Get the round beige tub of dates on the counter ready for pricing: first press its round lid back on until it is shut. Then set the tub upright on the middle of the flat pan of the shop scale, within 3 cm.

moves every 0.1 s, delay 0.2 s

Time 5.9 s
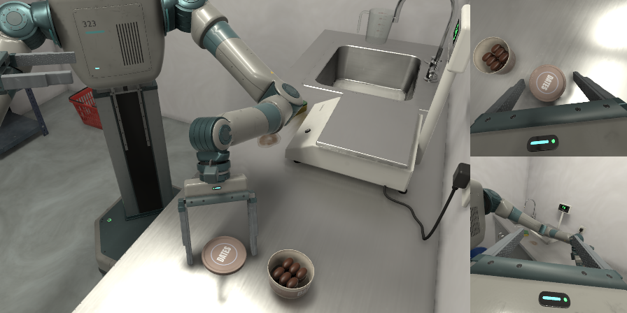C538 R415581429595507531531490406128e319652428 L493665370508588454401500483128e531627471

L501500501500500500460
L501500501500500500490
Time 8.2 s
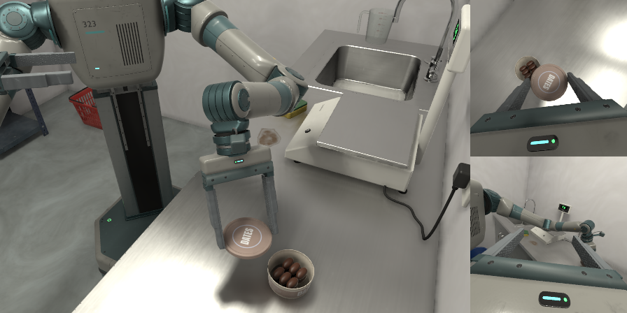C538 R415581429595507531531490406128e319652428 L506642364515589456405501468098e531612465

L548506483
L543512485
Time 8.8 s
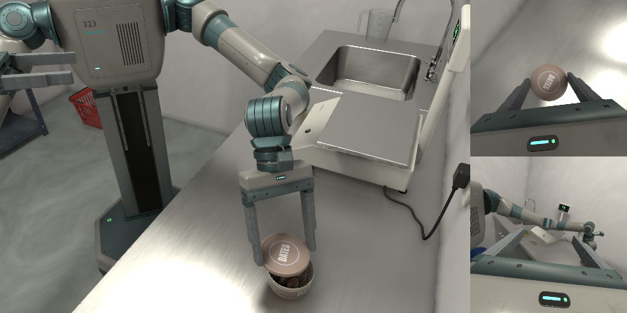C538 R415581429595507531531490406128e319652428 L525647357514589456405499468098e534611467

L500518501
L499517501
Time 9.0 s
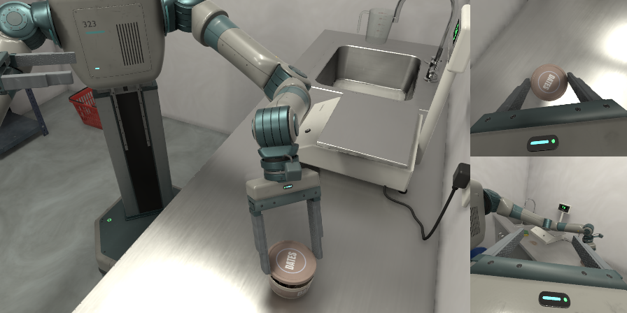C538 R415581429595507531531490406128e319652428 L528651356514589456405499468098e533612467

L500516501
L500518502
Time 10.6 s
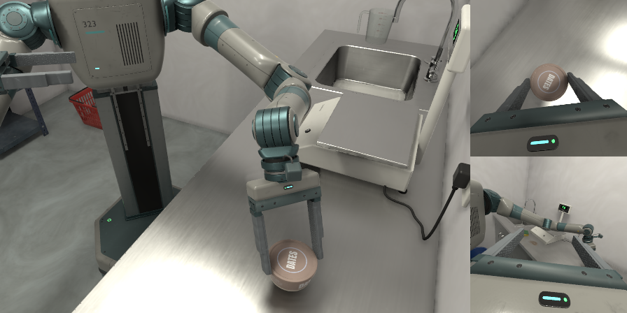C538 R415581429595507531531490406128e319652428 L528651356515588456405500468098e534612467

hold
hold
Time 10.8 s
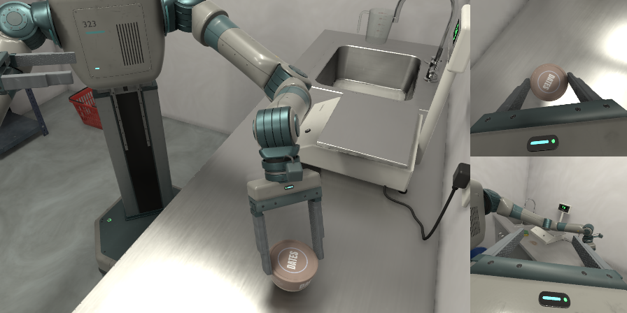C538 R415581429595507531531490406128e319652428 L528651356514589456405500468098e534612467

hold
L499498502
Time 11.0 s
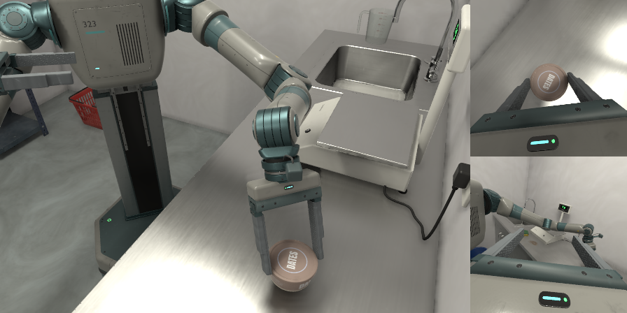C538 R415581429595507531531490406128e319652428 L528651356514588456405500468098e534612467

hold
hold
hold
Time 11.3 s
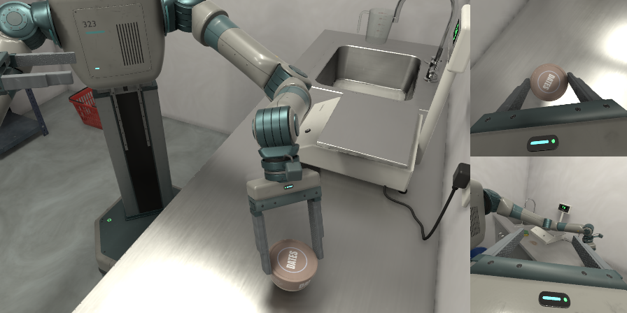C538 R415581429595507531531490406128e319652428 L528651356515588456405500468098e534612467

L507493513500497500500
L516486526500494500500
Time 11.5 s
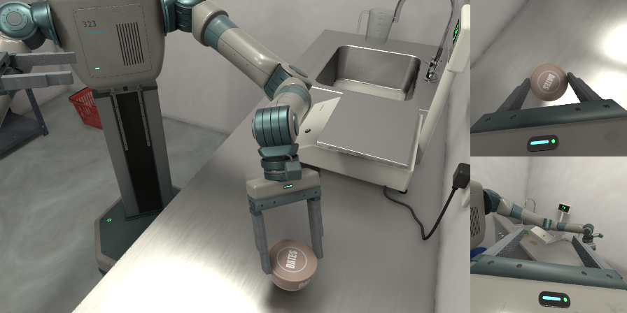C538 R415581429595507531531490406128e319652428 L527650356515588456405500468098e534612467

L526478541499491500500
L531473549500490500500e528500531
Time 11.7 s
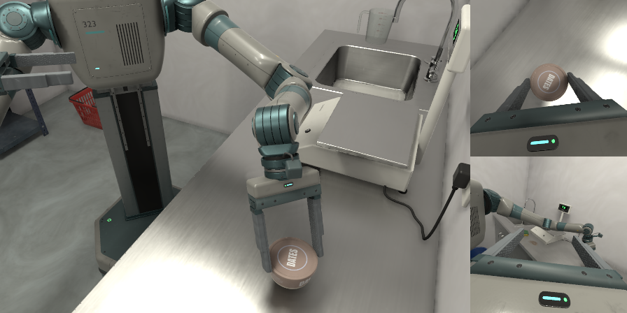C538 R415581429595507531531490406128e319652428 L529649358516588456406500466098e534612468

L533471553500489500500e529497533
L533471554501488500500
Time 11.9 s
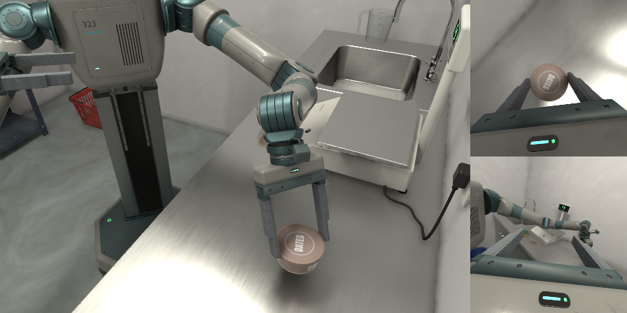C538 R415581429595507531532490406128e319652428 L533646365518588456408500461098e539611472

L533471554500488500500
L534470555500488500500
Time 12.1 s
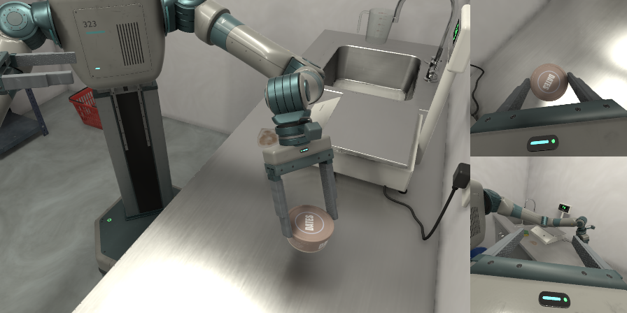C538 R415581429595507531531490406128e319652428 L539641374521588457411499455098e545612478

L534470555500488500500
L534471555501488500500
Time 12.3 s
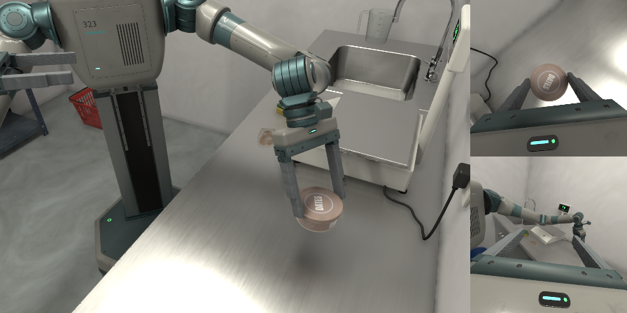C538 R415581429595507531531490406128e319652428 L545636383524588458414499449098e550610485

L534473555501488500500
L534474556501488500500e522484541
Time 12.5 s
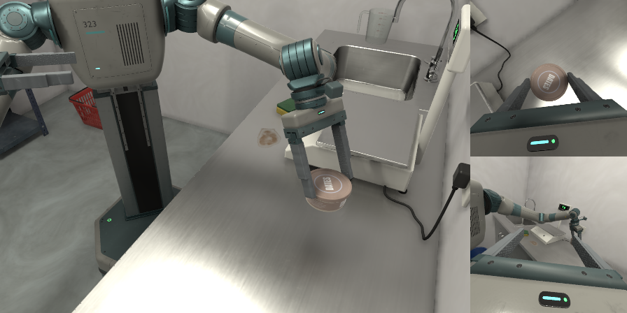C538 R415581429595507531531490406128e319652428 L551631393527588460418499443098e554608492

L534477557500489500500e523479547
L535480558500489500500
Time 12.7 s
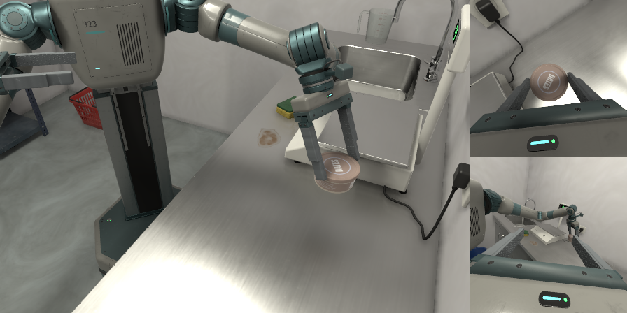C538 R415581429595507531531490406128e319652428 L557626402530588462422499437098e558606498

L535485559500489500500
L535489559500489500500
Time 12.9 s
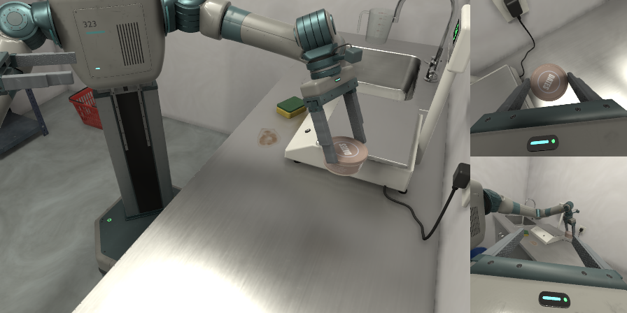C538 R415581429595507531532490406128e319652428 L563622412533587464427499432098e563603506

L535493559500490500500
L536495559500491500500
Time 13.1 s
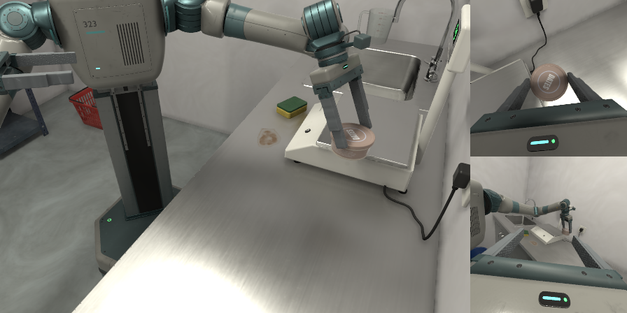C538 R415581429595507531532490406128e319652428 L570620422535587466431499427098e566600516

L535498560501491500500
L535499560500491500500
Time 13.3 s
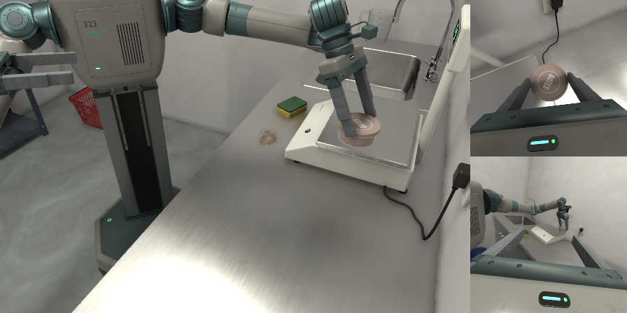C538 R415581429595507531531490406128e319652428 L576619432537587468436499423098e568598525

L535501559500491500500
L534503557500492500500
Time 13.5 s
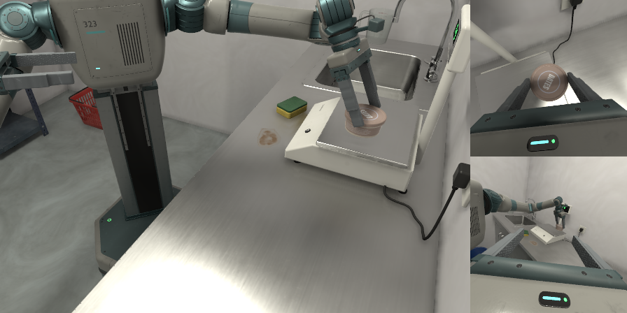C538 R415581429595507531531490406128e319652428 L582619443538587470440499420098e570596536

L529510551500493500500
L524517542500494500500
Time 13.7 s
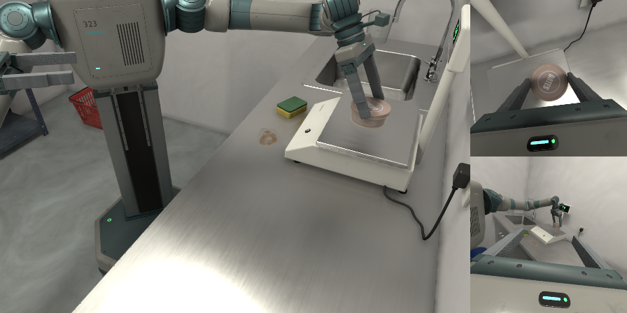C538 R415581429595507531531490406128e319652428 L589620453540587472445499417098e570593548

L515522527500496500500
L507522515
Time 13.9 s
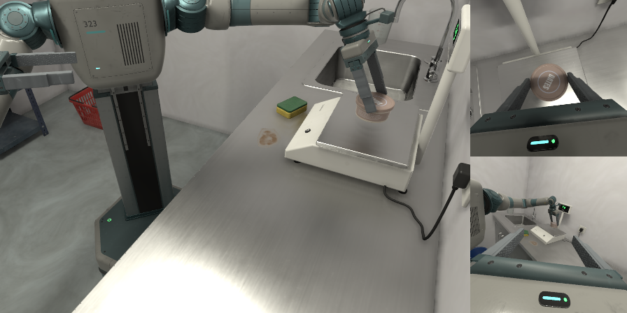C538 R415581429595507531531490406128e319652428 L594622462541587474448499415098e570589558

L501519505
L499514502
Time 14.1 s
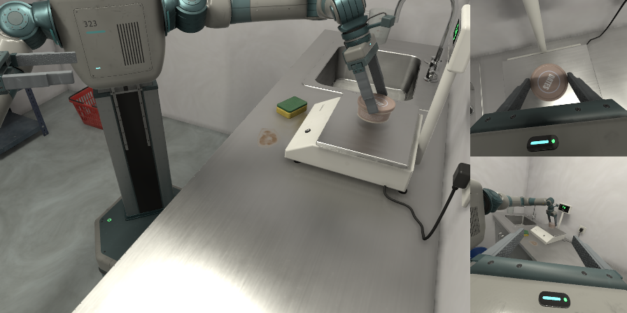C538 R415581429595507531531490406128e319652428 L597626466541587475450498413098e569586565

L498508501
hold
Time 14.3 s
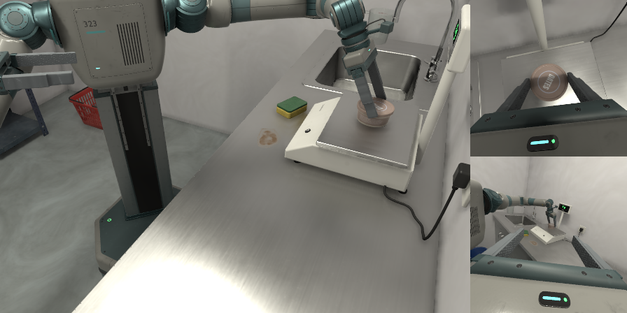C538 R415581429595507531531490406128e319652428 L598630467542587475450499413098e568585568

hold
hold
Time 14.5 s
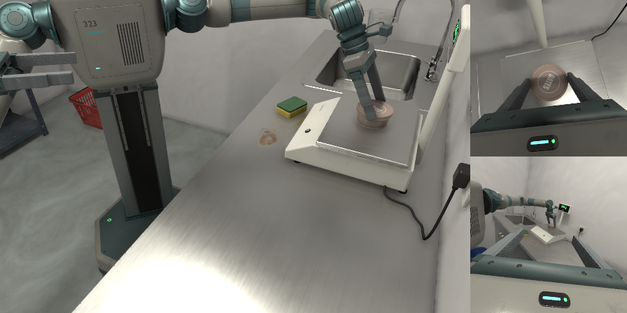C538 R415581429595507531531490406128e319652428 L598631467542587475450499413098e568585568

L499501500500499500517
hold
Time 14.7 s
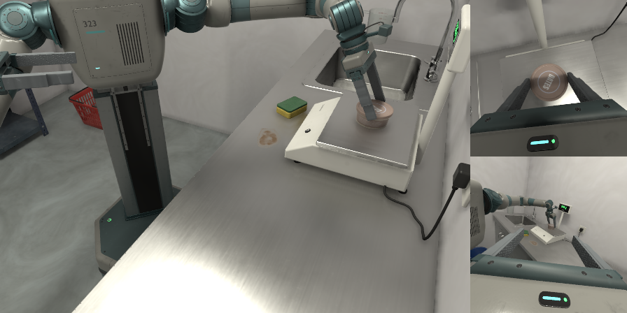C538 R415581429595507531531490406128e319652428 L597631467542587475450499413098e568585568

L499500500500500500500
hold
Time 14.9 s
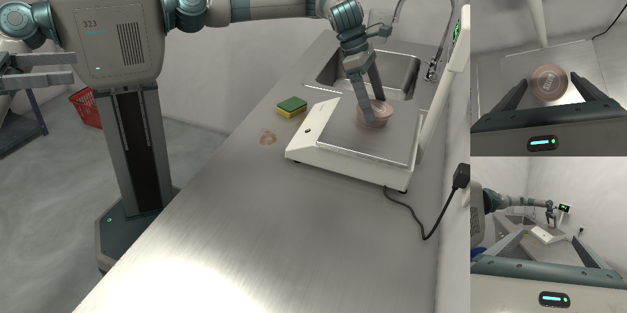C538 R415581429595507531531490406128e319652428 L598631467542587475451499413115e568585568

L497496502500500500513
L493487504
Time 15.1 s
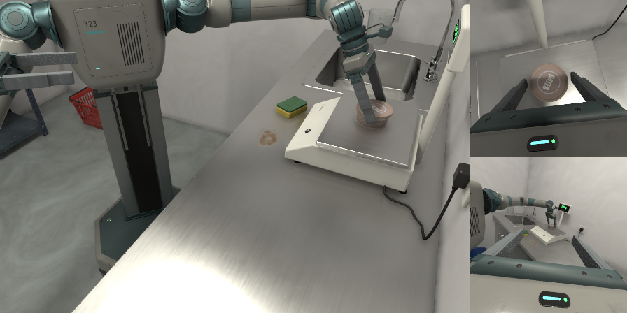C538 R415581429595507531531490406128e319652428 L598632467542587475451499413115e568585568

L488476507
L483465510
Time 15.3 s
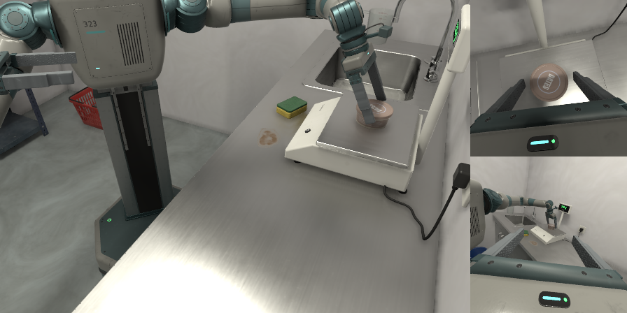C538 R415581429595507531531490406128e319652428 L597631467542587475451499413128e568585568

L479457512
L478455513
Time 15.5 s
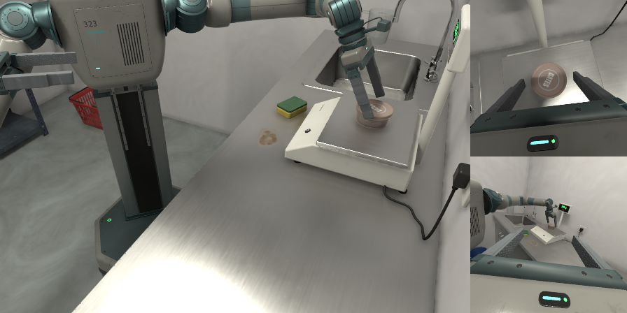C538 R415581429595507531531490406128e319652428 L595627468542587475451499413128e568584568

L479458513
L483466510
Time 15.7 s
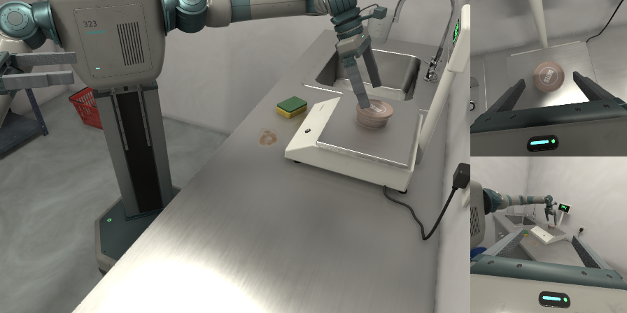C538 R415581429595507531531490406128e319652428 L592619470542587475451499413128e568583569

L487475507
L492486504
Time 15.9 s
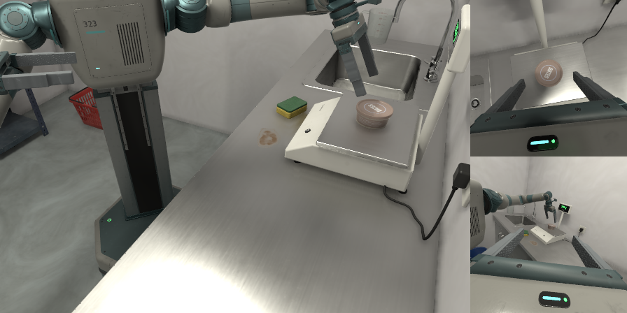C538 R415581429595507531531490406128e319652428 L588612472542587475451499413128e568583569

L496493503
hold
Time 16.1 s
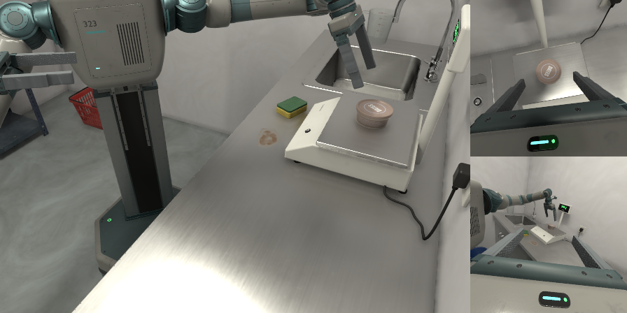C538 R415581429595507531531490406128e319652428 L586608473542587475451499413128e568583568

hold
hold
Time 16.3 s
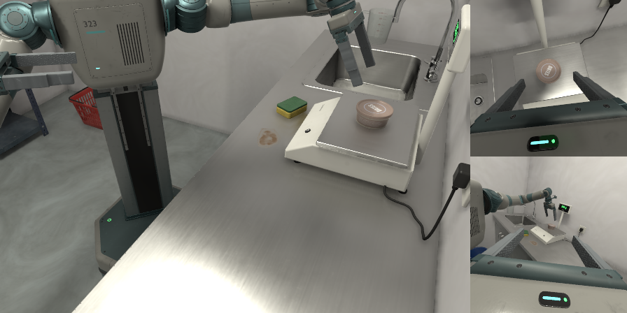C538 R415581429595507531531490406128e319652428 L586607473542587475451499413128e568583567

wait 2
L498499500
hold
L498499500
hold
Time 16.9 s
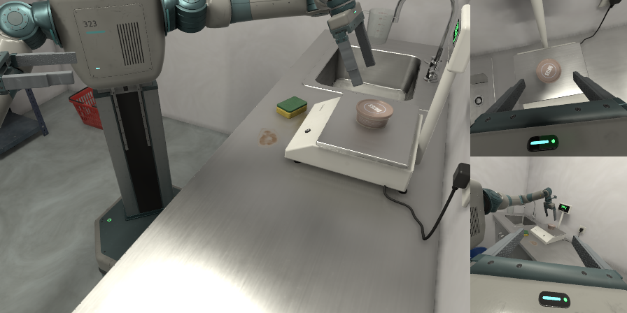C538 R415581429595507531531490406128e319652428 L586607474542587475451499413128e568583567

hold
L489505514502503502500
L478512529504506505500
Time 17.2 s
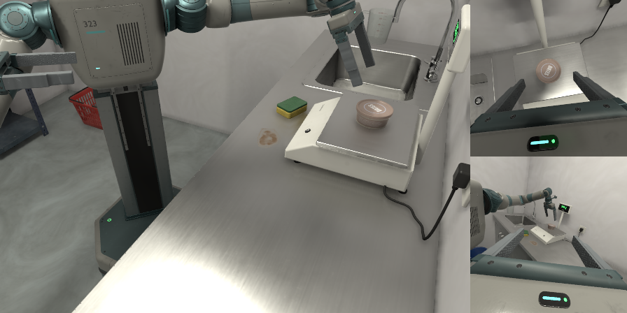C538 R415581429595507531531490406128e319652428 L586607473542587475451499413128e568583567

L468518544506509507500
L463520552507510509500
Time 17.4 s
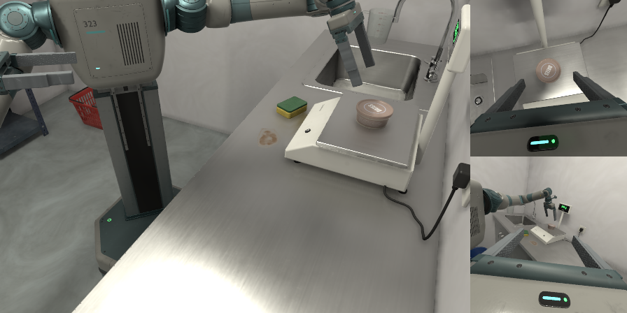C538 R415581429595507531531490406128e319652428 L585608474541588476450499413128e568582568

L460524554508511510500e474468554
L460527554508511510500
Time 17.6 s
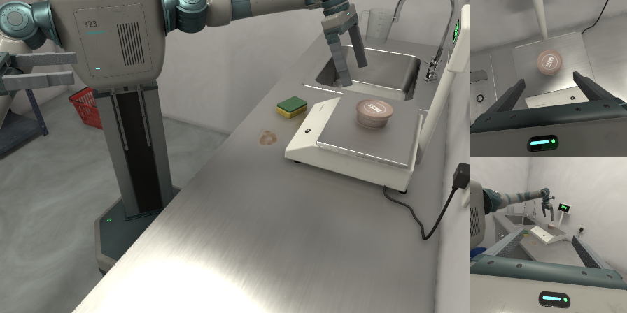C538 R415581429595507531532490406128e319652428 L581611481537590477446500416128e565577577

L461531552508511510500
L463535551508510509500
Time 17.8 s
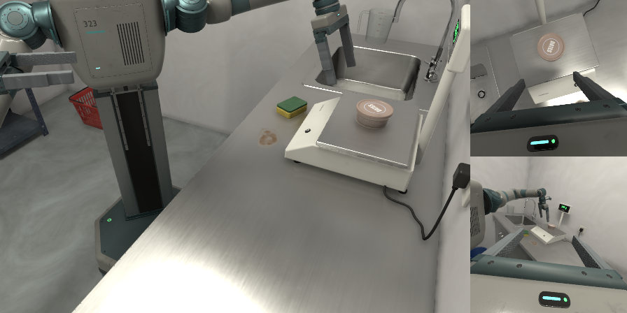C538 R415581429595507531532490406128e319652428 L574615491531593479441501419128e561571587

L465539549507510509500
L467542546507509508500
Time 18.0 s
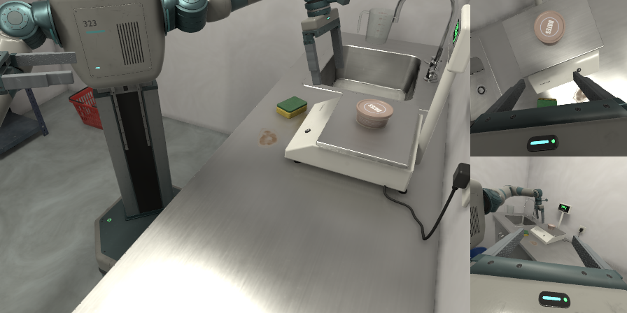C538 R415581429595507531531490406128e319652428 L567621500524595481435502424128e555566596

L470547541506508507500e479492525
L474550536505506506500e485496517
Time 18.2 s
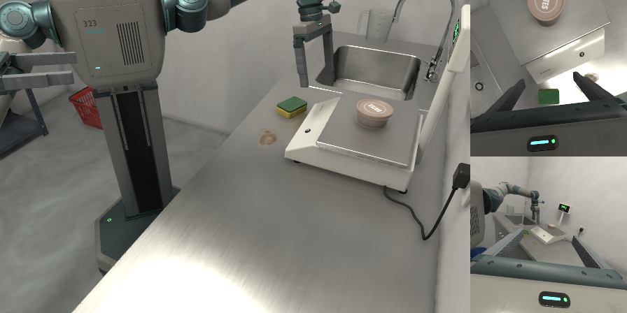C538 R415581429595507531532490406128e319652428 L561628508518597485431502428128e550562604

L480547528504505505500e491499511
L485539520
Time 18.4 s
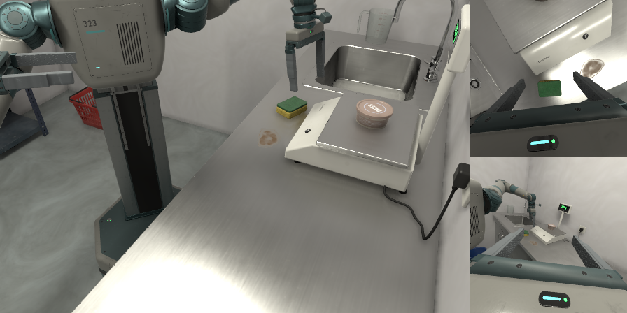C538 R415581429595507531532490406128e320652428 L556636516514598488427501432128e545560609

L491524512502502502500
hold
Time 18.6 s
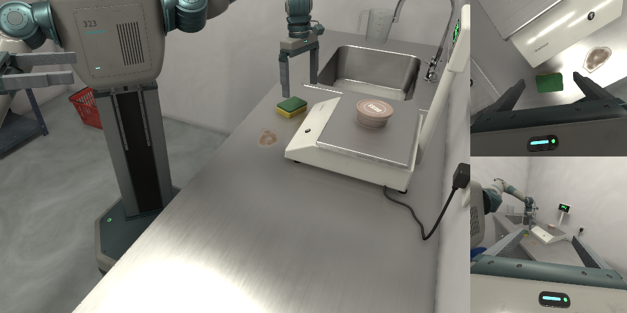C538 R415581429595507531532490406128e320652428 L552645521510599489425501434128e543560611

hold
hold
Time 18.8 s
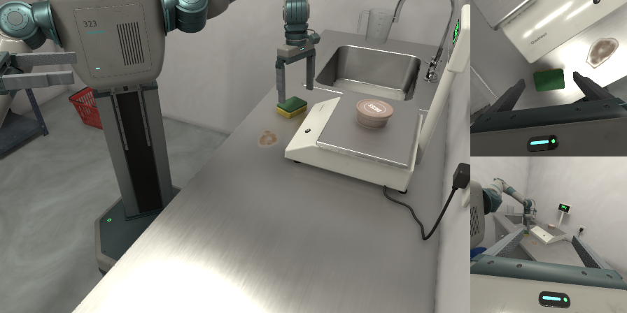C538 R415581429595507531531490406128e320652428 L551651523509599491424500435128e543560611

L499511501
L499523501
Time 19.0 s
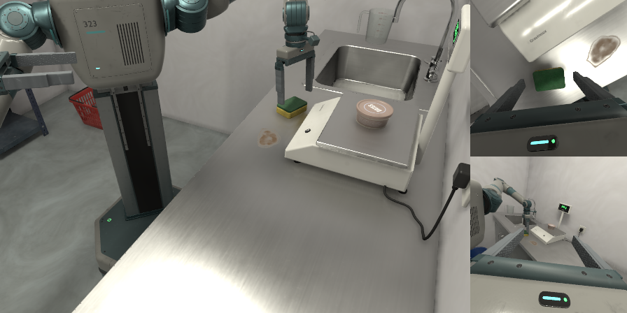C538 R415581429595507531531490406128e320652428 L550651524508599491424500435128e543560611

L499532501
L499532500499500500500
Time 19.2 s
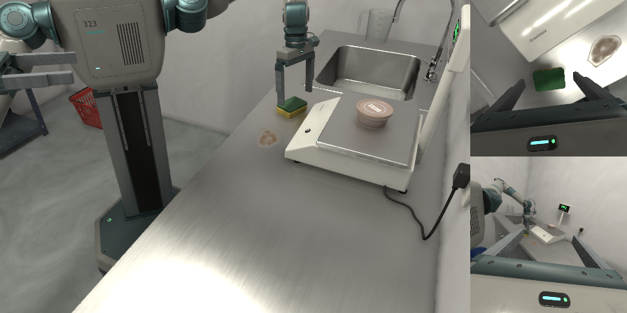C538 R415581429595507531531490406128e320652428 L550652524508599491424500435128e543560611

L499524500
L498514501
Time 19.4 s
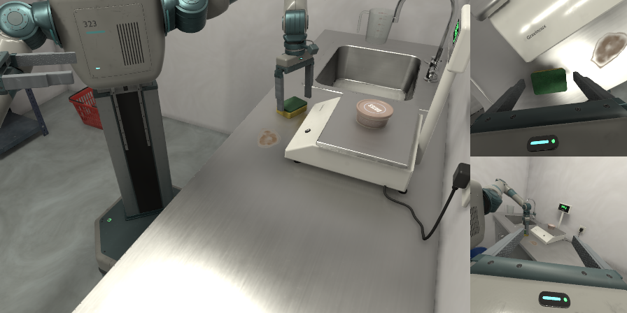C538 R415581429595507531531490406128e320652428 L550659524508599491424500435128e545561610

L498506501
hold
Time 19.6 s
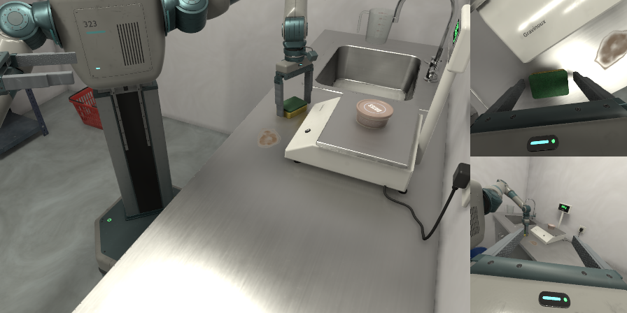C538 R415581429595507531531490406128e320652428 L550664524508599490424500435128e546562608

hold
L499499500500500500460
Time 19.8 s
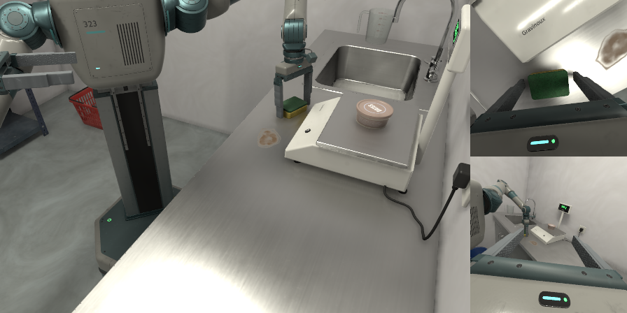C538 R415581429595507531531490406128e320652428 L550665524508599490424500435128e546562608

L499499500500500500460
L499499501500500500461
